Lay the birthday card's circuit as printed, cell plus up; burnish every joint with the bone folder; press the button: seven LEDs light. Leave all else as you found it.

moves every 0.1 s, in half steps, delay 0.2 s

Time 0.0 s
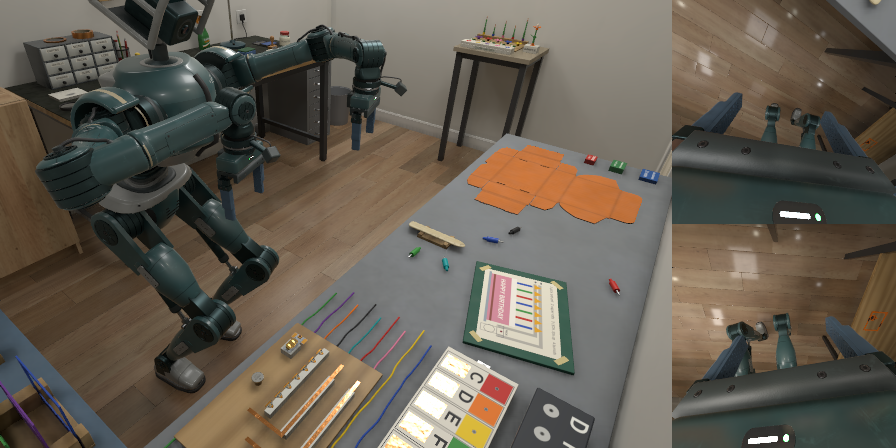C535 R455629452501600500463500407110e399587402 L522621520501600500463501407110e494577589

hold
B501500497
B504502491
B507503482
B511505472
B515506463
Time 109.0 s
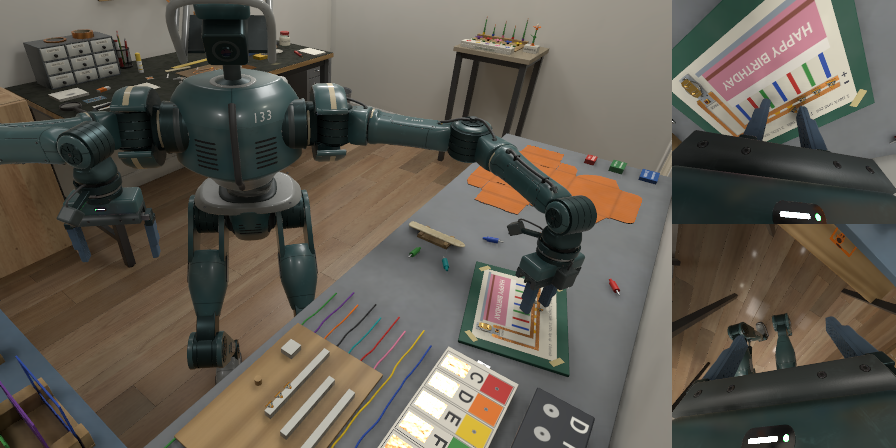C535 R405629406500600500401500488110e334587430 L601655403502600501592498538038e576599473

hold
L500500500
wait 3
L500500497499496498500
L502500496496492498500
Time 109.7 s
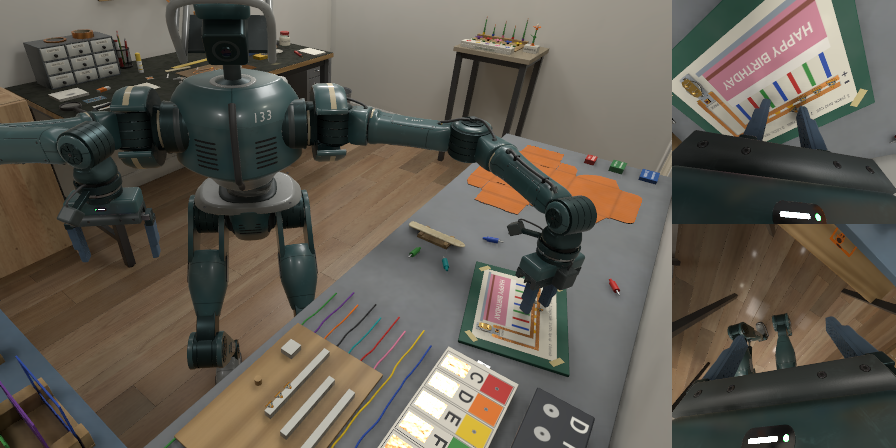C535 R405629406500600500401500488110e334587430 L601655403502600501592498538038e576599473

L503500495493484498500
L506500495493476498500
L508502494492470496500
L509502495491468495500
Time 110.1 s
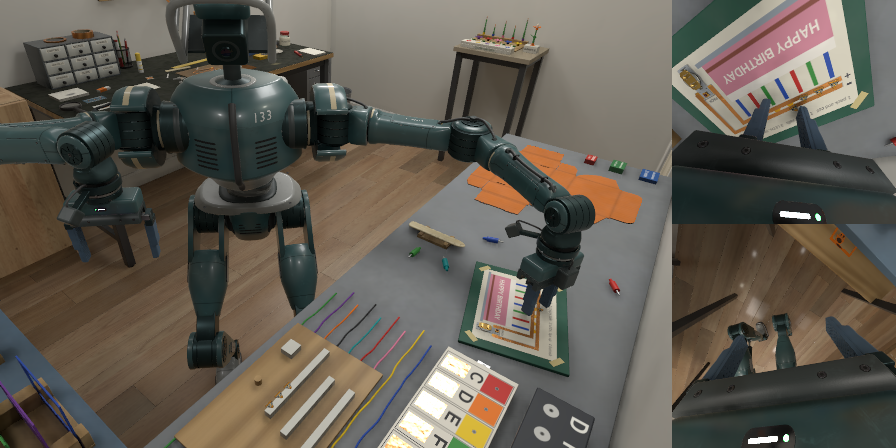C535 R405629406500600500401500488110e334587430 L602655402503600498589499546038e576599474

L509500495491466492500
L509500495491466492500
L508500494491466492500
L509502495491466492500
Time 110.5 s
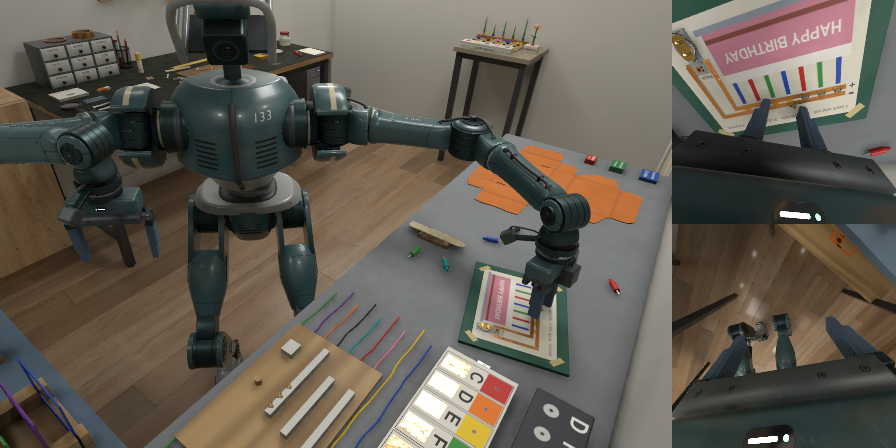C535 R405629406500600500401500488110e334587430 L604655401509599492575498566038e577599477

L509502495492466491500
L509500495494466492500
L506500495494470492500e497492497
L506500495497474493500
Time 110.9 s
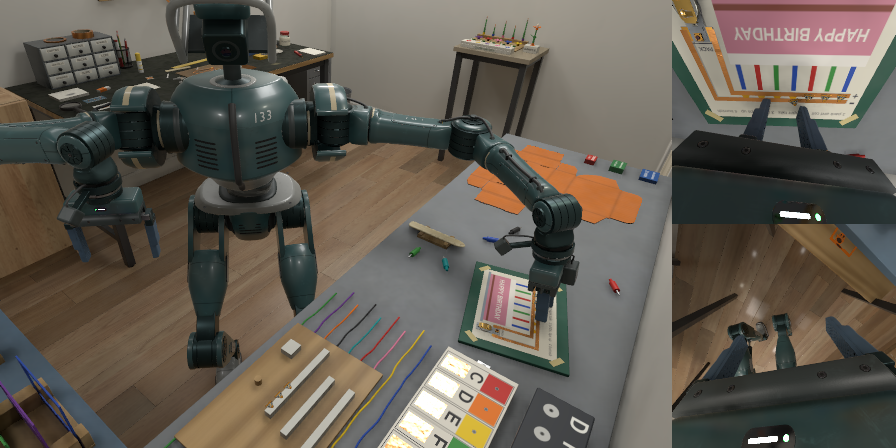C535 R405629406500600500401500488110e334587430 L605656400517598489556499583038e577600478

L505500496498482494500
L504502499499488496500
L500502500499494498500
L500500500
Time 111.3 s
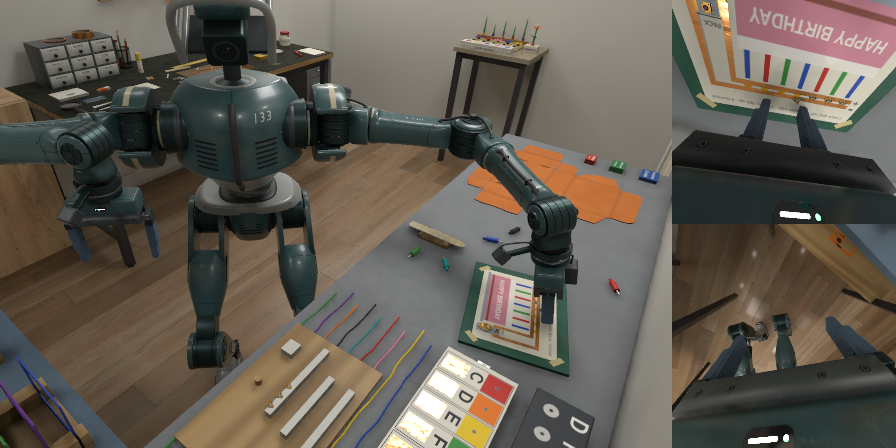C535 R405629406500600500401500488110e334587430 L607656399523597490541499591038e577599477

hold
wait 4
L500504500
L498506501
L500508503
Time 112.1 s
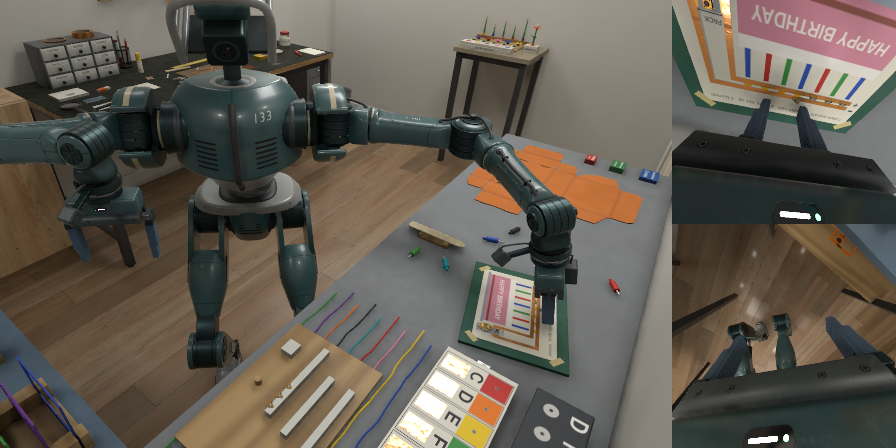C535 R405629406500600500401500488110e334587430 L607656399524597490540499592038e577599477

L501508502
L500510500
L500512500
hold
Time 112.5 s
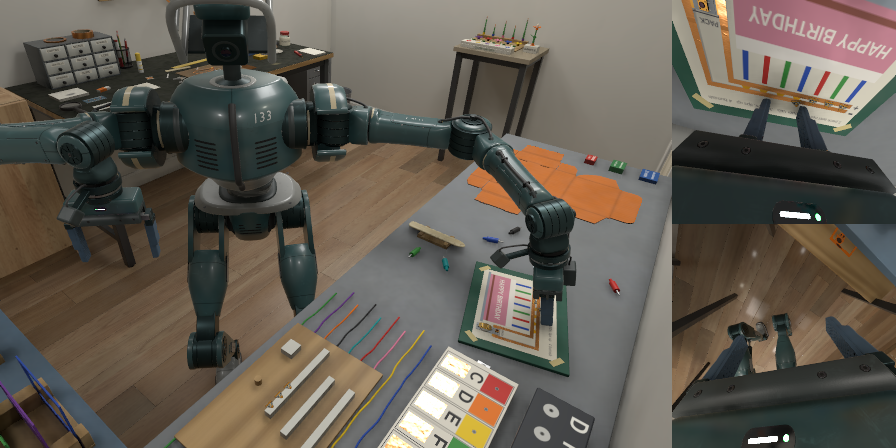C535 R405629406500600500401500488110e334587430 L607657399524597490540500592038e577599478

L500512500500500500494
hold
L500512500500500500494
L500512500501500502493
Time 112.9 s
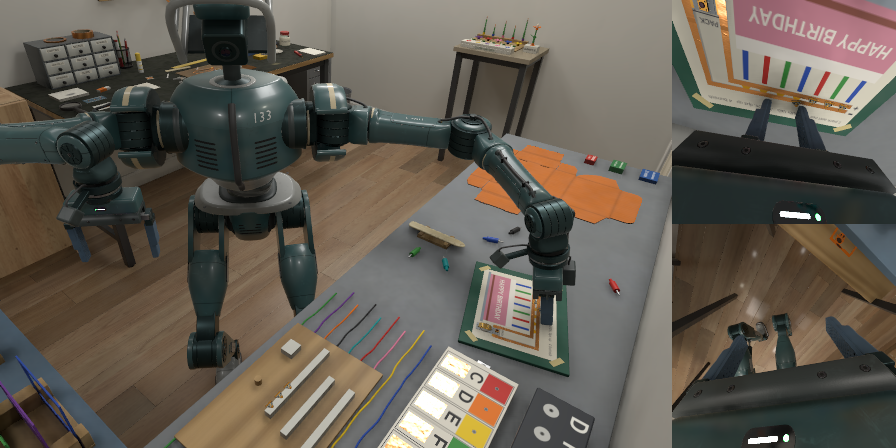C535 R405630406500600499401500488110e334587430 L607657400524596490540500592033e577599478

hold
hold
hold
hold
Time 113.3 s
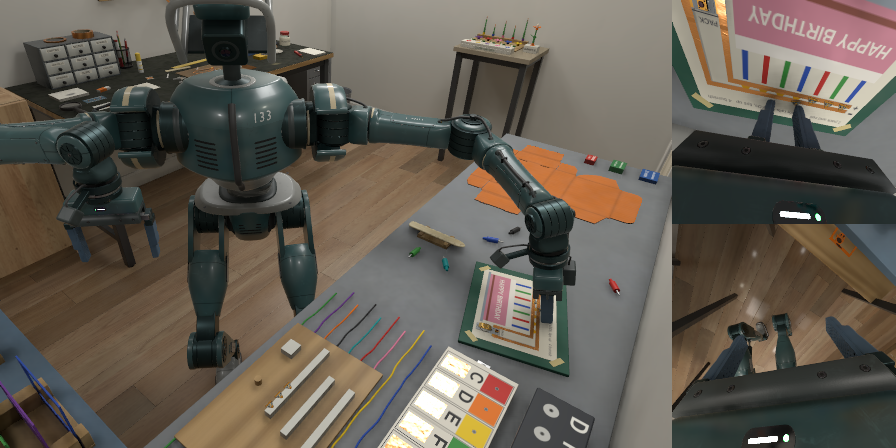C535 R405630406500600500401500488110e334587430 L607657400524596490540500592026e577599478

hold
hold
L500502500501502502512
L499494498503502503500
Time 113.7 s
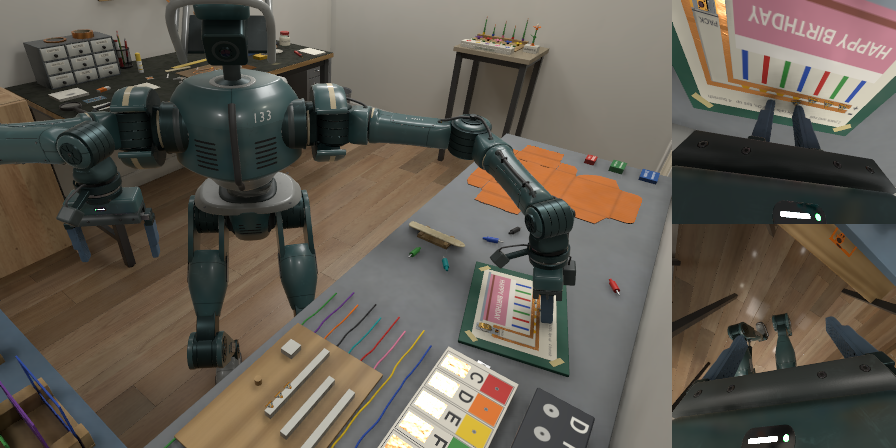C535 R405629406500600500401500488110e334587430 L607657399524596490540500592026e577599478

L497492500503506507500
L496494501506512513500
L493500501508516519500
L491502502510516522500
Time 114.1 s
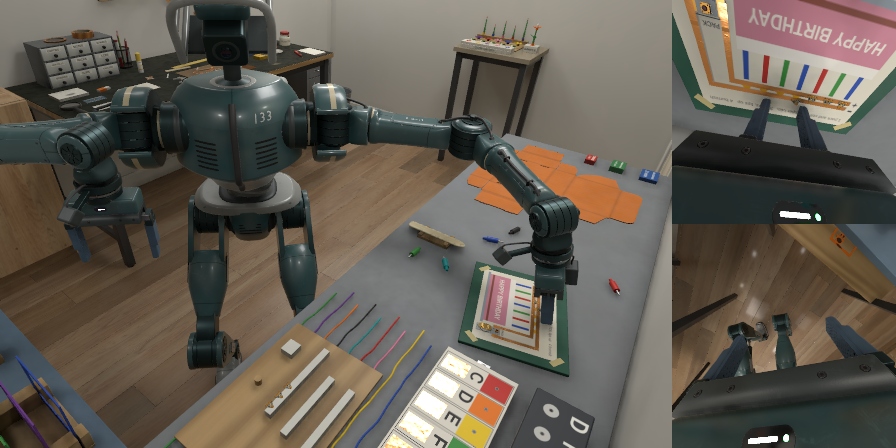C535 R405629406500600500401500488110e334587430 L606656400520598491543499590038e577599477

L493502501511516520500
L493502501510514515500
L496502501509510511500
L498500501505506506500
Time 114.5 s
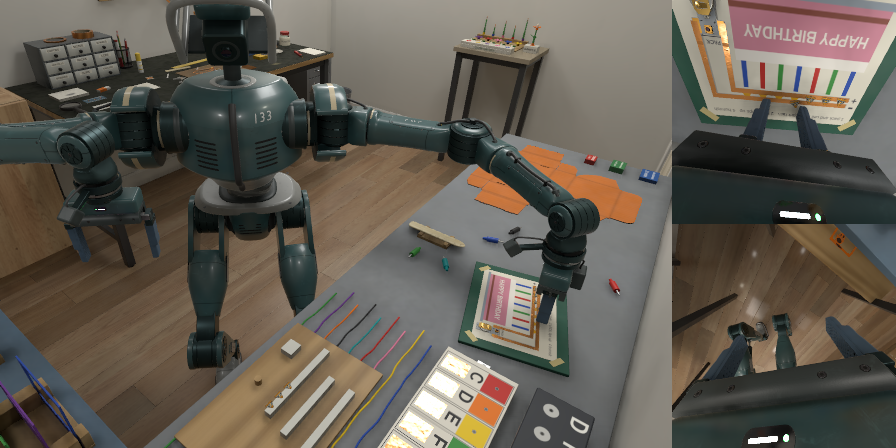C535 R405629406500600500401500488110e334587430 L605656400505600497553500585038e575599472

L498500501503504503500
hold
hold
hold
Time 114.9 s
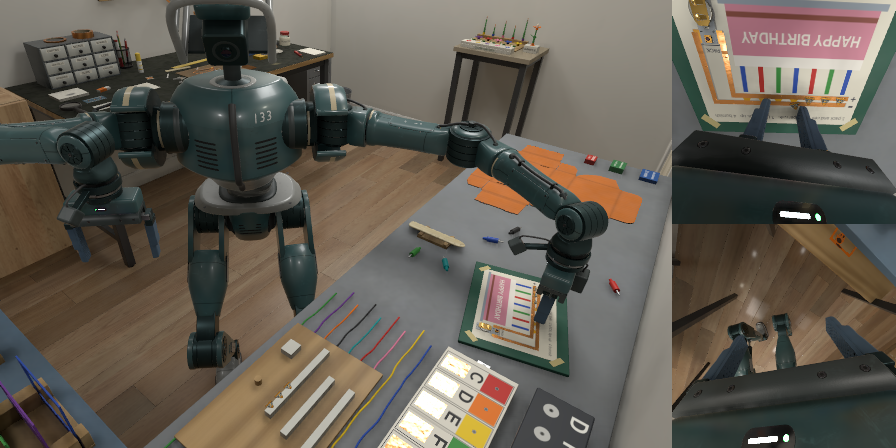C535 R405629406500600500401500488110e334587430 L604656400500600501557499582038e574599468

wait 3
L503504500
L503508500
L502510499
L500510500
L500512500
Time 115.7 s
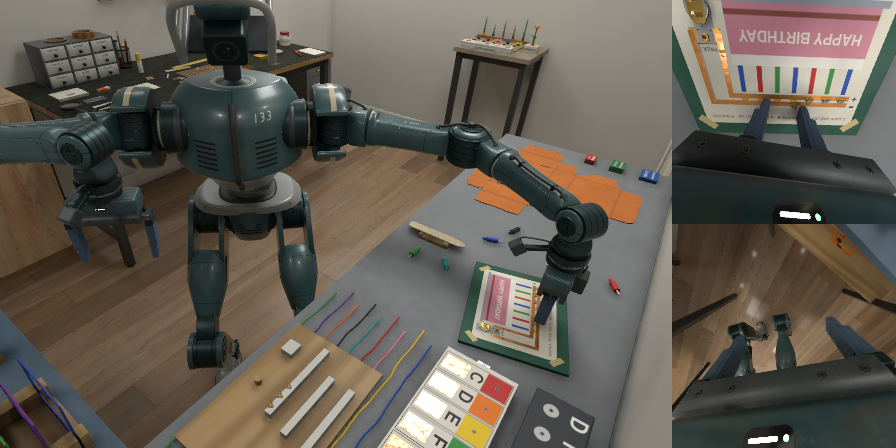C535 R405629406500600500401500488110e334587430 L605657400500600500557499582038e574600468

L500516500
hold
hold
hold
hold
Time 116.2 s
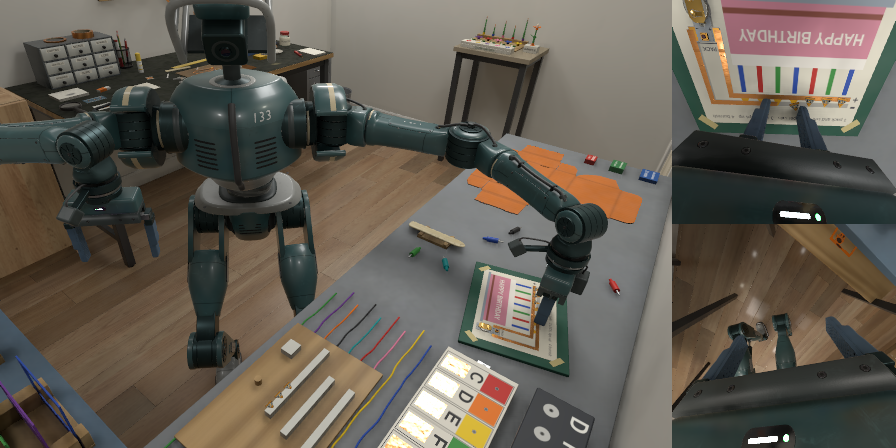C535 R405630406500600499401500488110e334587430 L605658400500600500557500582038e574600468

hold
hold
hold
L500516500500500500494
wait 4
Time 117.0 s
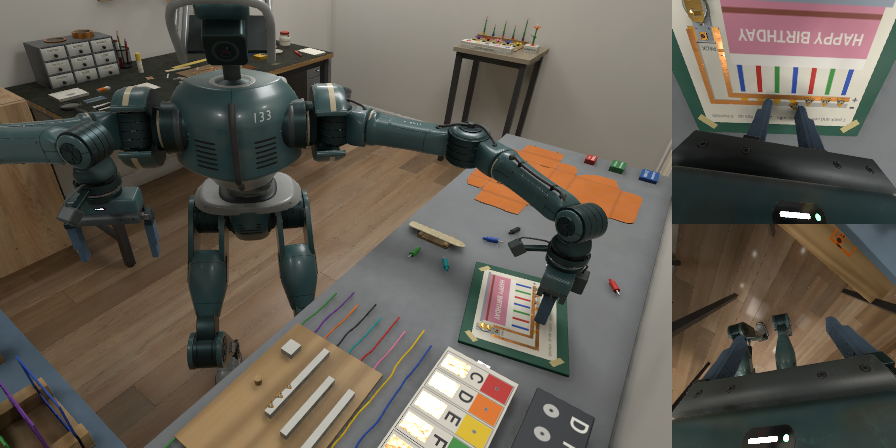C535 R405629406500600499401500488110e334587430 L605658400500600499557500582033e574600468

hold
hold
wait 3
L499516498501500502495
hold
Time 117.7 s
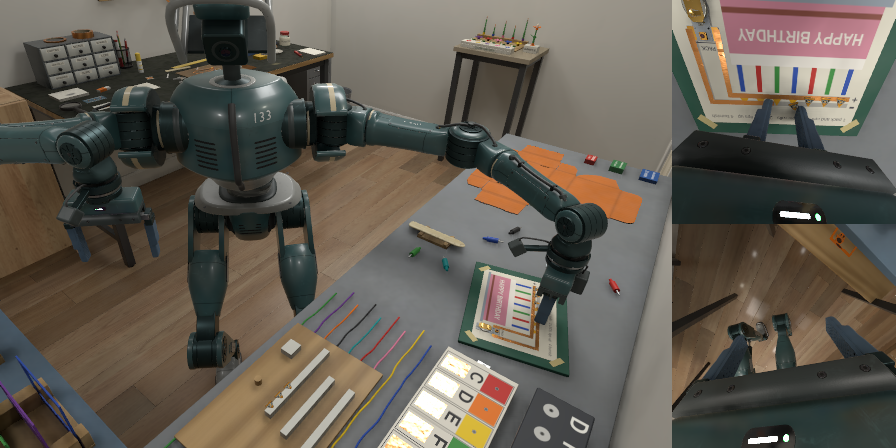C535 R405629406500600499401500488110e334587430 L605658400501600500557500582033e574600468

hold
hold
hold
hold
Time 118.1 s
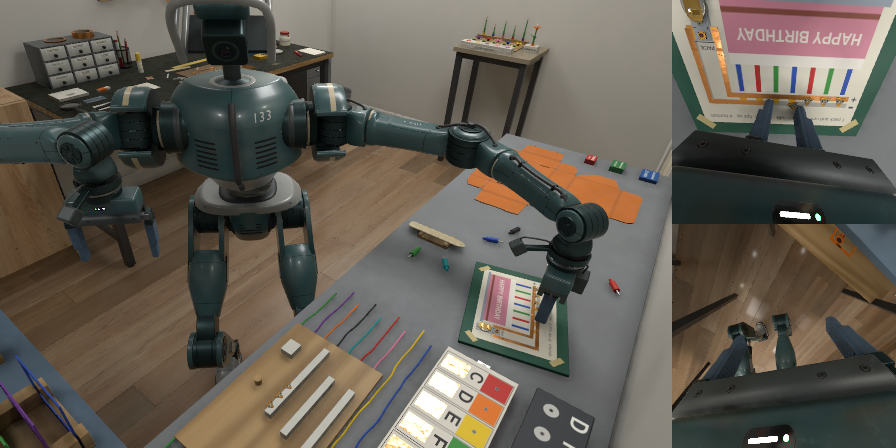C535 R405629406500600499401500488110e334587430 L605658401500600500556500583029e574600468

hold
hold
hold
hold
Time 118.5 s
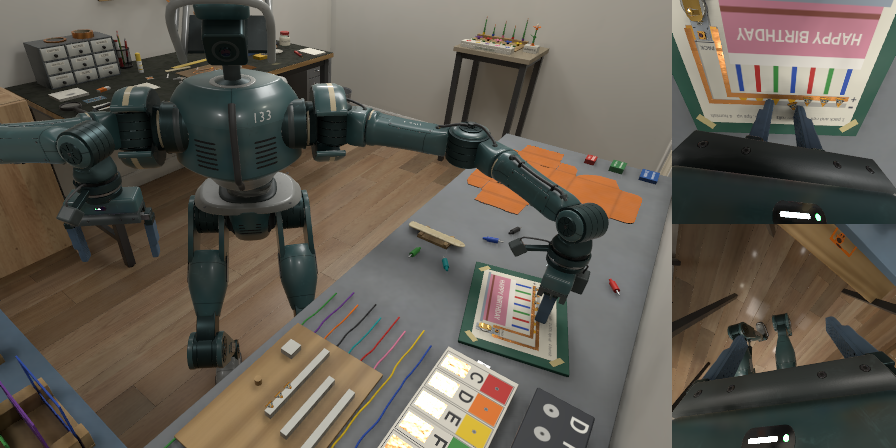C535 R405629406500600499401500488110e334587430 L605658401500600500556500583029e574600468

L497516497502500499500
L497516497503500497500
L497516497504500499500
L497516497504500499500
hold
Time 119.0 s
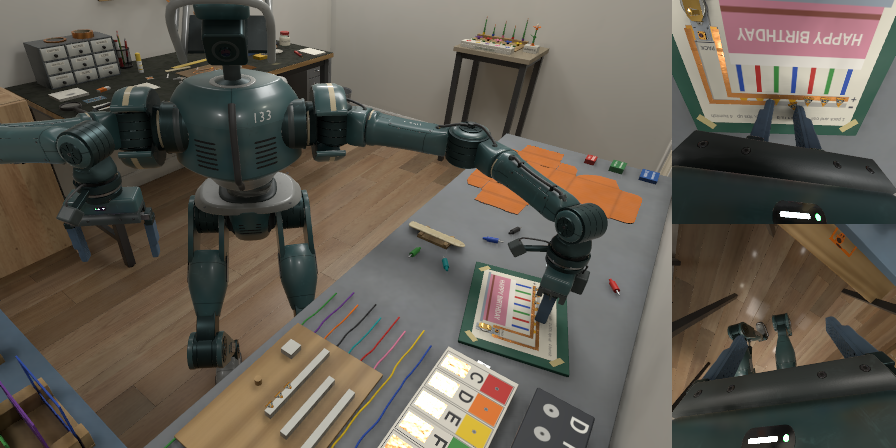C535 R405629406500600499401500488110e334587430 L605658400501600501556499583028e574600468

hold
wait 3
L499516498504500499500
hold
L497516497505502496500
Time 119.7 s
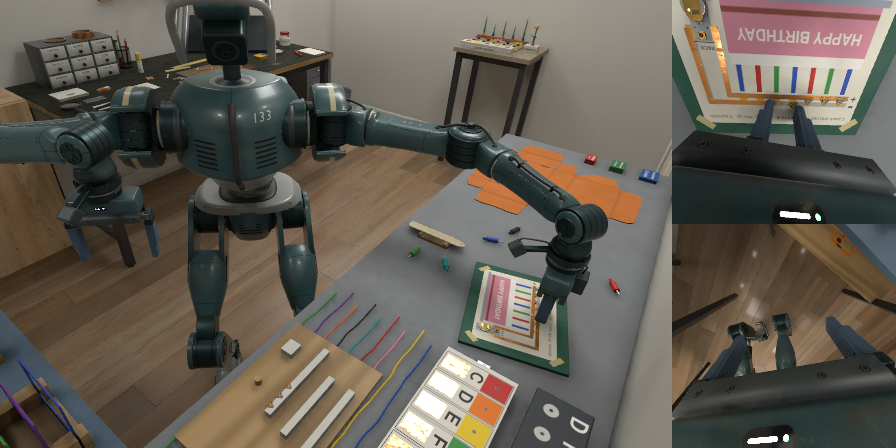C535 R405629406500600499401500488110e334587430 L605658400501600501556498583028e574600467

hold
L499516498504500499500
hold
hold
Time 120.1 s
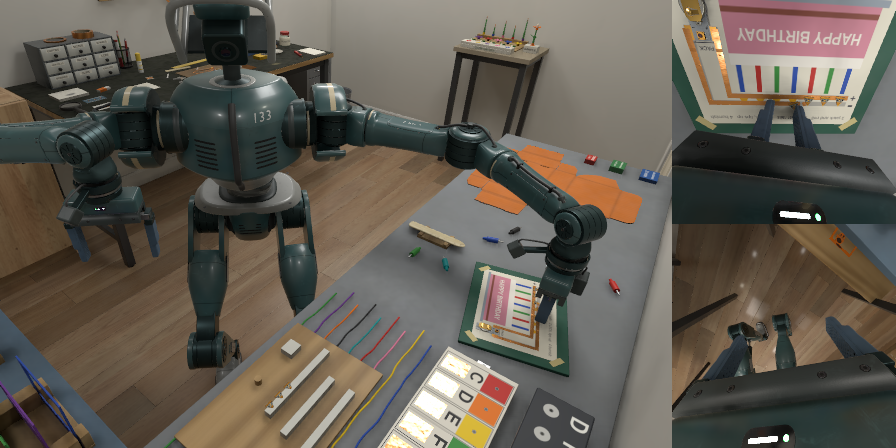C535 R405629406500600499401500488110e334587430 L605657400503600503556496582027e573600467

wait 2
L499510498500502500500
L497506500497504503500
L497500500495504504500
L497496500495504504510
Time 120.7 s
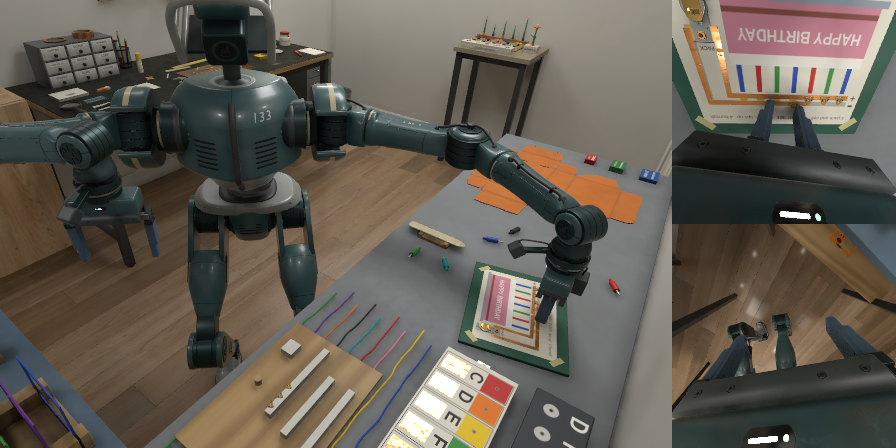C535 R405629406500600499401500488110e334587430 L605657400503600503556496582027e573600467

hold
L500496500
hold
L500500500
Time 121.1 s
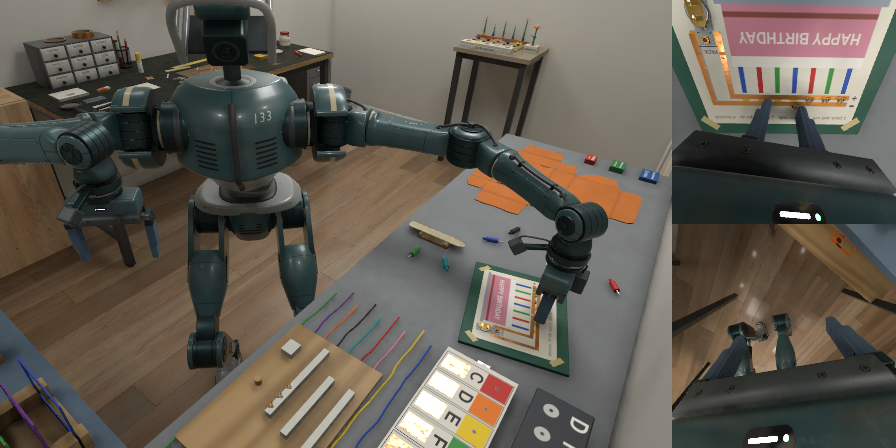C535 R405629406500600500401500488110e334587430 L604657400500600500559500581037e574600469

L500506500
L500510500
L500512500
L501512502
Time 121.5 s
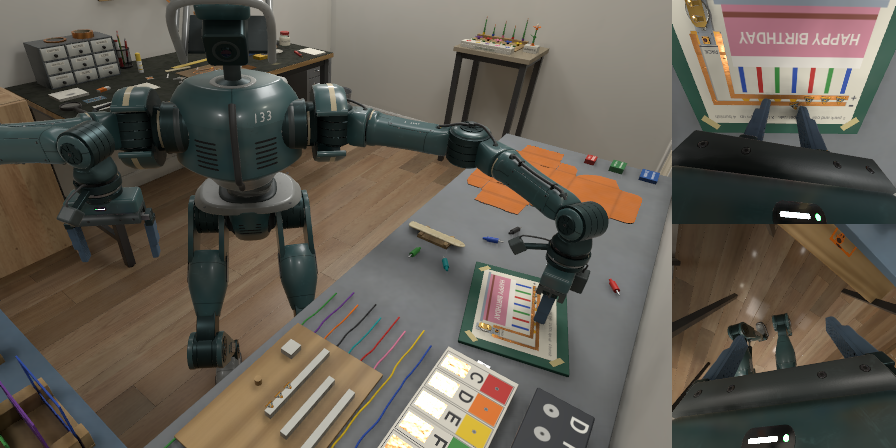C535 R405629406500600500401500488110e334587430 L605657400500600500559500581037e574600469

L501516502
L501520502
hold
hold
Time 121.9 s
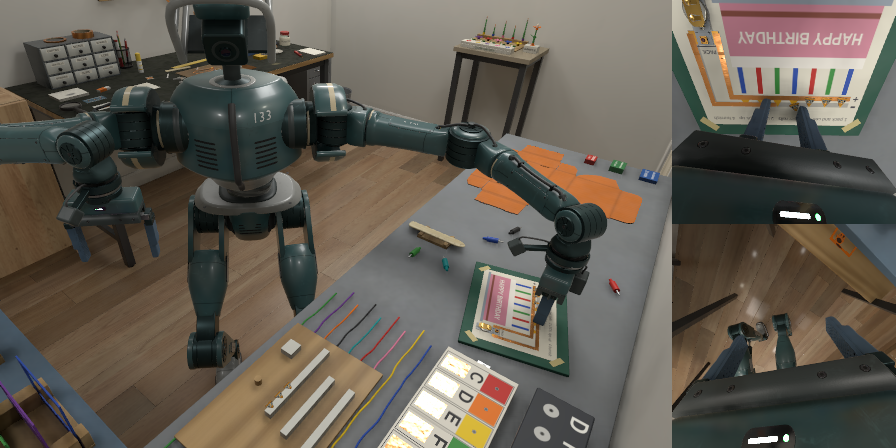C535 R405629406500600499401500488110e334587430 L604658400500600499559500581037e574600468

hold
hold
hold
L501520502501500502490
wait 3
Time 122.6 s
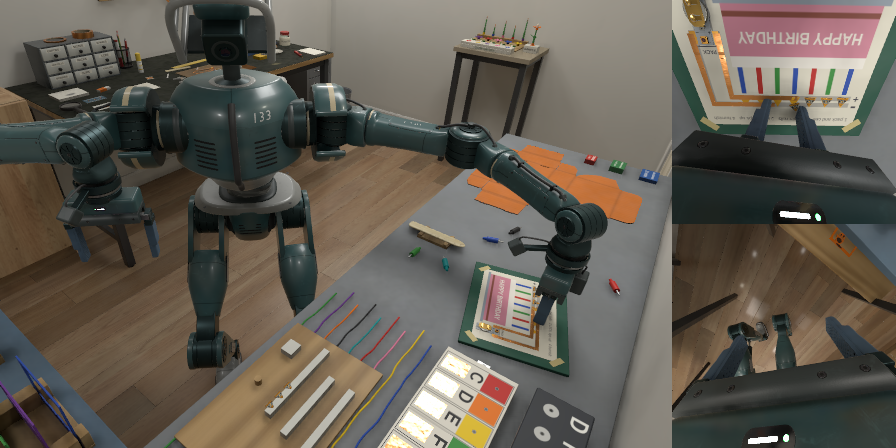C535 R405629406501600499401500488110e334587430 L605658400500600500558500581032e574600468

hold
hold
hold
hold
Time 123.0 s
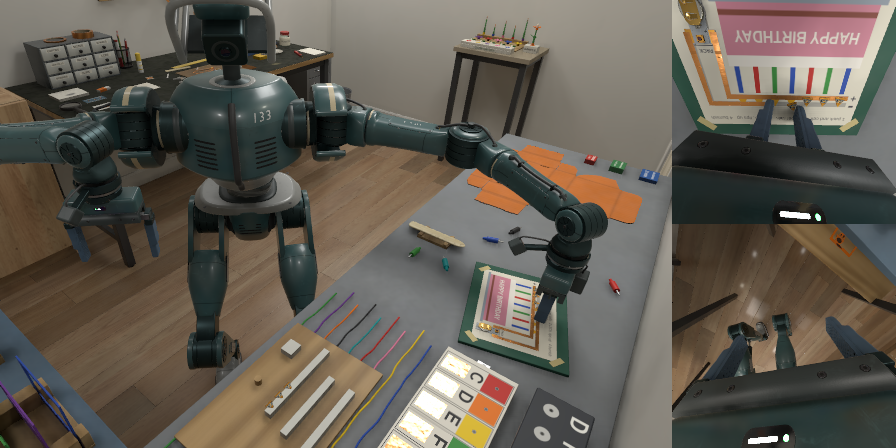C535 R405629406501600499401500488110e334587430 L605658401500600500558500581029e574600468

hold
hold
L497520497500500500495
hold
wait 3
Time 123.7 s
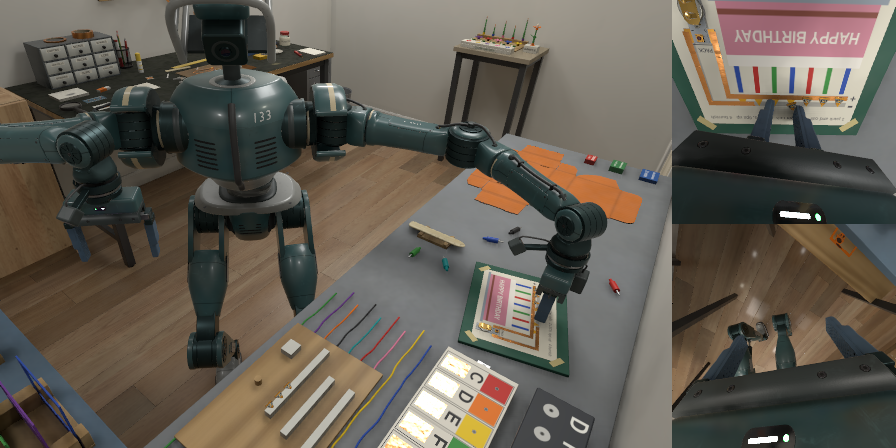C535 R405629406501600499401500488110e334587430 L605658401501600500558500581026e574600469

hold
hold
hold
hold
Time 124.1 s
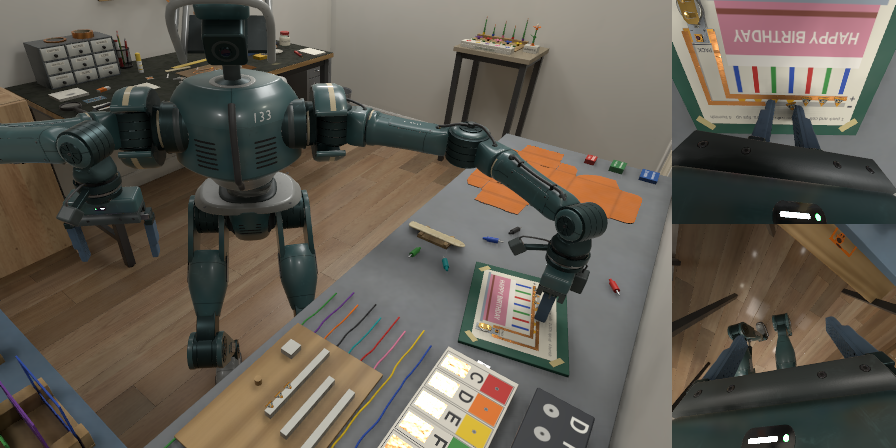C535 R405629406500600499401500488110e334587430 L605658401501600500558500581026e574600469

hold
L495520494501502502495
hold
hold
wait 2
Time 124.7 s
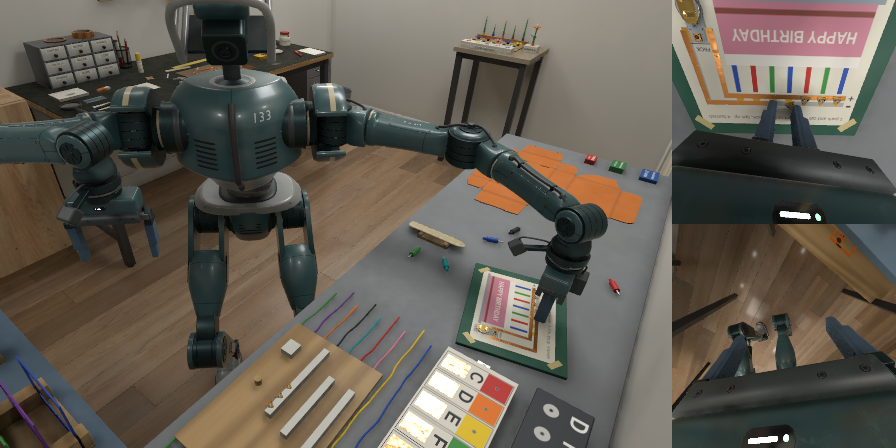C535 R405629406501600500401500488110e334587430 L604658400500600500559500581021e574600468

hold
hold
hold
L503520503
hold
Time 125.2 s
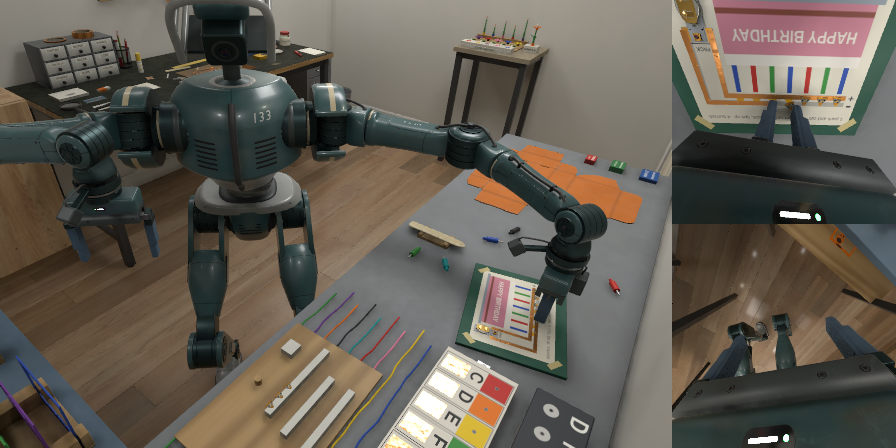C535 R405629406501600499401500488110e334587430 L604658400500600500559500581021e574600468

hold
L503514503
L501508502
L501502502
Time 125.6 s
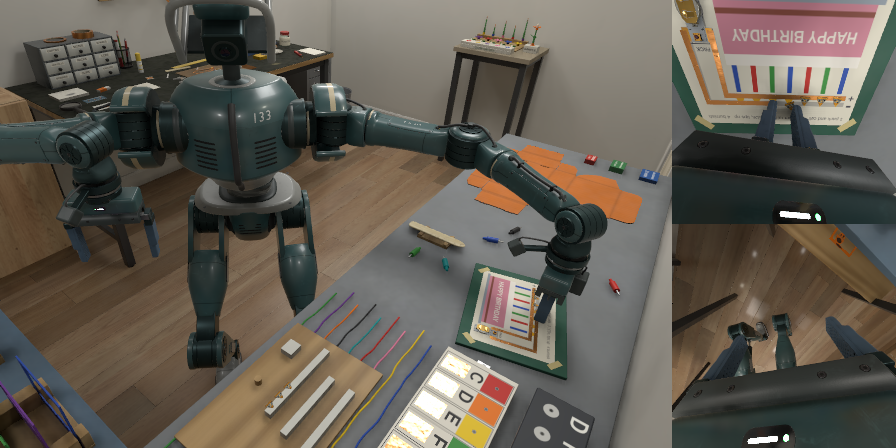C535 R405629406501600499401500488110e334587430 L604658400500600500559500581021e574600468

L502496499500500500517
L496494495
L492496491499502498500
L494498492
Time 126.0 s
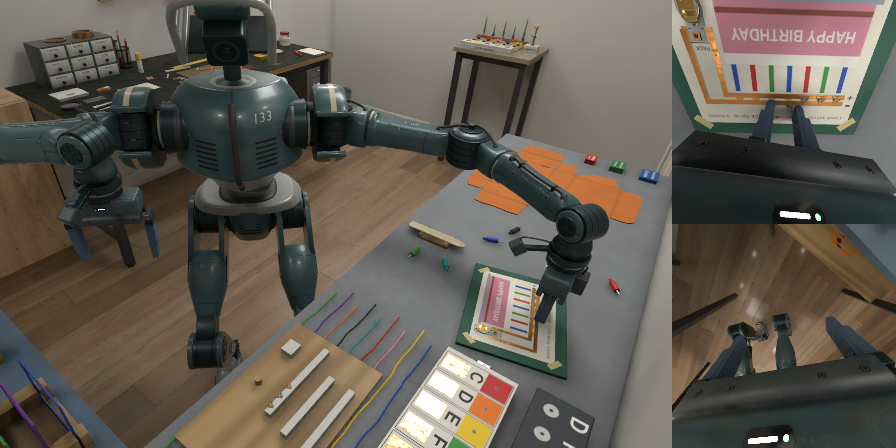C535 R405629406500600500401500488110e334587430 L605657400500600500559500581029e574600468

L497500497500502500500
L500504500
L500510500
L500512500
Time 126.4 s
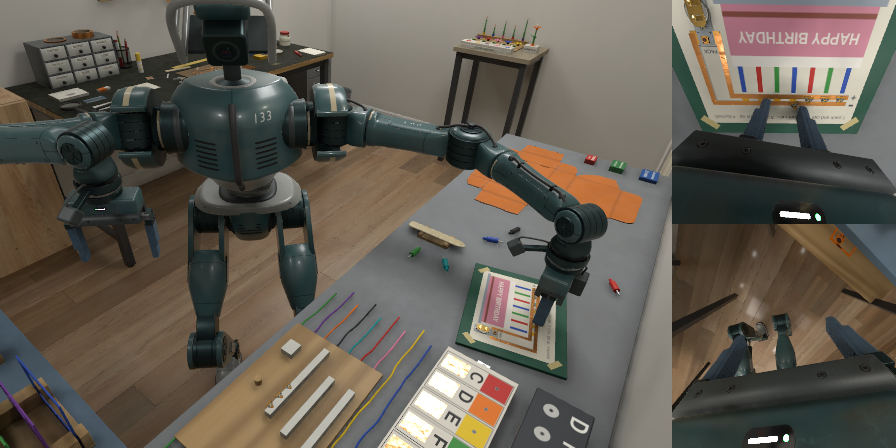C535 R405629406500600500401500488110e334587430 L603657399500600500560500580038e574600467

L500512500
L500516500
L500520500
hold
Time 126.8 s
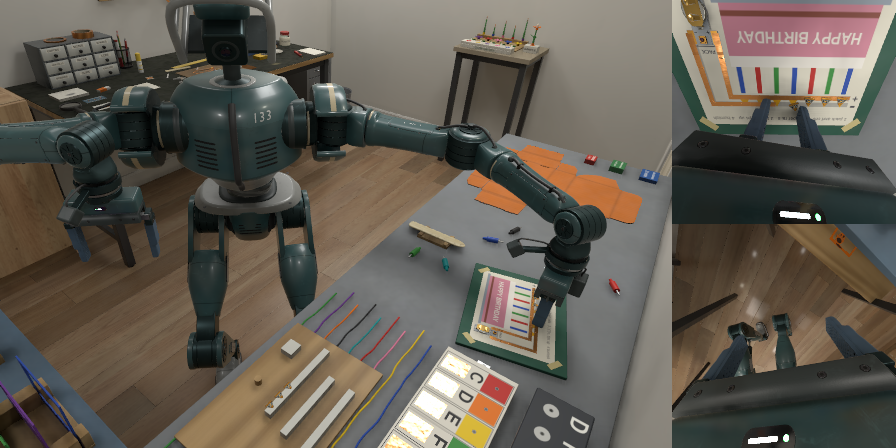C535 R405629406500600499401500488110e334587430 L603658399500600499560500580038e574600467

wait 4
L500520500500500500489
hold
hold
hold
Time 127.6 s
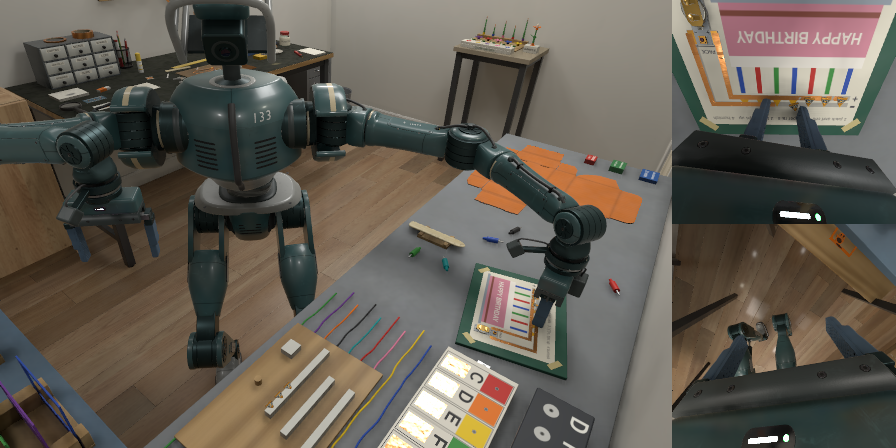C535 R405629406501600499401500488110e334587430 L603658399500600499560500580036e574600467

hold
hold
hold
hold
